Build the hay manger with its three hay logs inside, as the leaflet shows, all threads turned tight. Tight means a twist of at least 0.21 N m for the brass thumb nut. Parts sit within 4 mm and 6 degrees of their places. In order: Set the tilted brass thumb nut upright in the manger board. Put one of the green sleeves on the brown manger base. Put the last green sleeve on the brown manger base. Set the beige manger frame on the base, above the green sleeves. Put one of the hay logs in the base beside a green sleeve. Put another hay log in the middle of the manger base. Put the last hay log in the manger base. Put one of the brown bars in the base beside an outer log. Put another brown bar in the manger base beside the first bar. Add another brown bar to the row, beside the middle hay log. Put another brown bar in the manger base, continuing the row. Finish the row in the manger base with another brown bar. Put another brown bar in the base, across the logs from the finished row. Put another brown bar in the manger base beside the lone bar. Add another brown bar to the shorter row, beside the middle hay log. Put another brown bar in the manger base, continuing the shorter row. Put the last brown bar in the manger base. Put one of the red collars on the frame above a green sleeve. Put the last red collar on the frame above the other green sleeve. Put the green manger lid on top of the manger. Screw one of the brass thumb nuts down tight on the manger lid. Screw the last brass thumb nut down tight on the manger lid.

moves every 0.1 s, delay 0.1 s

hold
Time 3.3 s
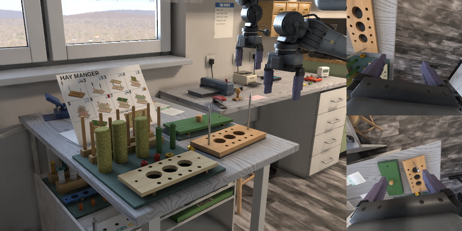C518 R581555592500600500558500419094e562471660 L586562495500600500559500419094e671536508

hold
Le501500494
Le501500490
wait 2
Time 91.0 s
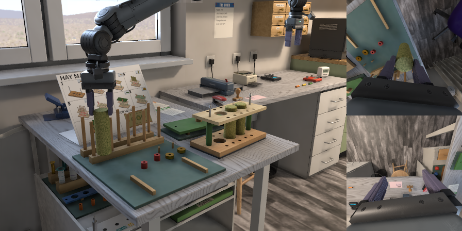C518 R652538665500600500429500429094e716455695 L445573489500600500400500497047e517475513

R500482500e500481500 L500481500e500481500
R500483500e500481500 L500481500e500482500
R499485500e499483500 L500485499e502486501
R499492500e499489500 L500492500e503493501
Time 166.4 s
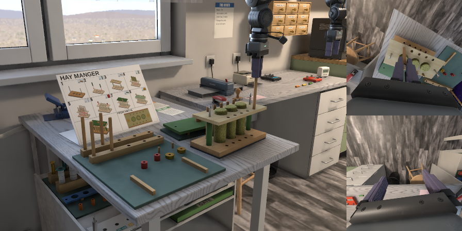C518 R720555698500600500429500429094e784471728 L581559557500600500441500419011e608456498

L500520500
L500528500
L500533500
L500536500
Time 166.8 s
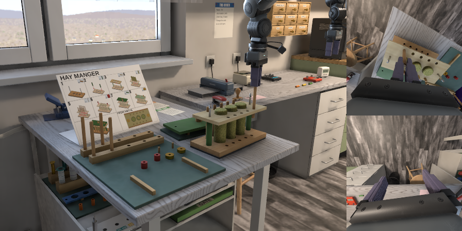C518 R720555698500600500429500429094e784471728 L581569557500600500441500419011e605457501

L500535500
L500528500
L500520500
L500514499
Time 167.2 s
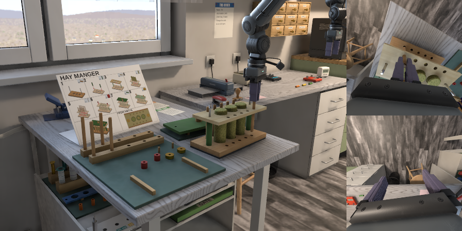C518 R720555699500600500429500429094e784471728 L581583558500600500441500419011e599462506

L500510499
L500510500
L500511500
L500509500
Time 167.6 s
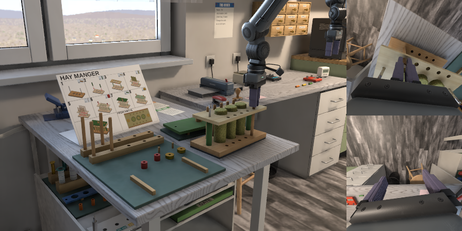C518 R720555699500600500429500429094e784471728 L581588557500600500441500419011e598464509

L500507500
hold
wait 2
L500501500500500500510
hold
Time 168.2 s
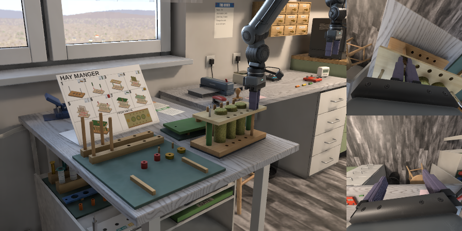C518 R720555699500600500429500429094e784471728 L581590557500600500441500419011e597465510

hold
hold
hold
hold
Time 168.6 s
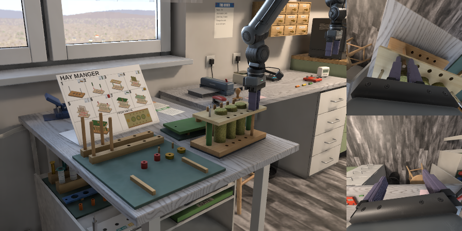C518 R720555698500600500429500429094e784471728 L581590557500600500441500419021e596465510

hold
hold
L500489500
L499479499
L492475495
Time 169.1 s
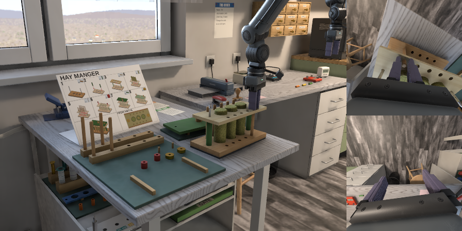C518 R720555699500600500429500429094e784471728 L581588558500600500441500419021e597464509

L485476491500500500509
L474482486
L464489480
L458493476
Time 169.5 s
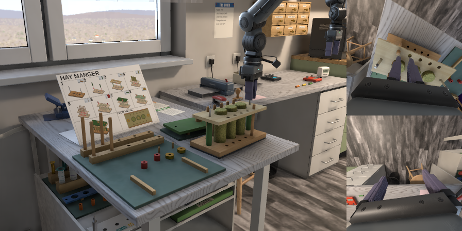C518 R720555699500600500429500429094e784471728 L574579554500600500441500419021e601460505

L455494474
L454494474
L454495474
L454497473
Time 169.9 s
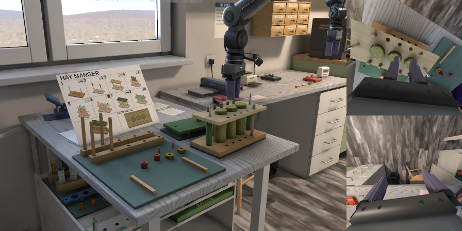C518 R720555699500600500429500429094e784471728 L555576543500600500441500419030e600460506

L456498474
L461499477
L468500481
L478501487
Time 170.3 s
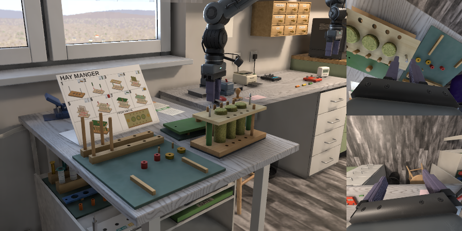C518 R720555699500600500429500429094e784471728 L535575532501600500441501419030e594465513

L486500492
L493500496
hold
hold
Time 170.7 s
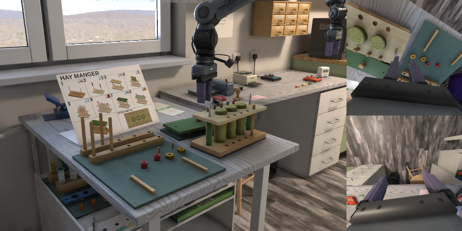C518 R720555699500600500429500429094e784471728 L529575528500600500441500419030e591467518

hold
B502503500
B506509500
B512517500
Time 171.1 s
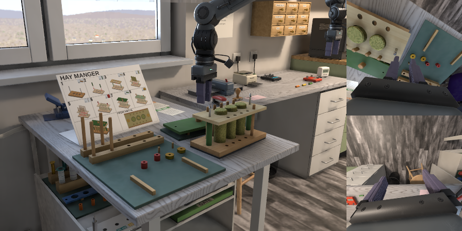C518 R719555698500600500429500429094e783471728 L528575528500600500441500419030e591467517

B519526500
B525534500
B529541500
B533546500
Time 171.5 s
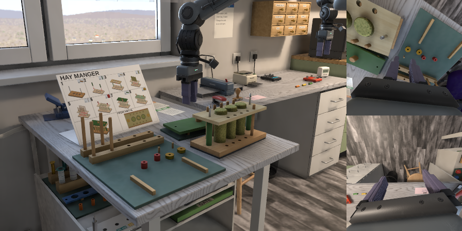C518 R704555696500600500429500429094e770471725 L512575526500600500441500419030e578467515

B536550500
B538552500
B538553500
B537552500
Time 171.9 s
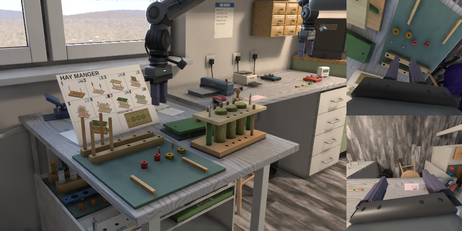C518 R676555691500600500429500429094e744471721 L485575521500600500441500419030e552467511

B536550500
B533545500
B529540500
B524534500
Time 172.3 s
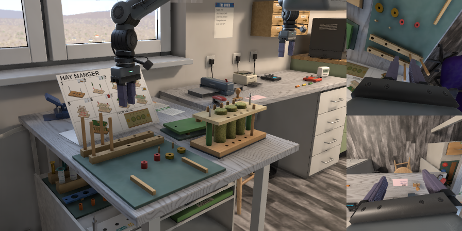C518 R650555687500600500429500429094e717471717 L459574517500600500441500419030e525467506

B519526500
B513518500
B507509500
hold
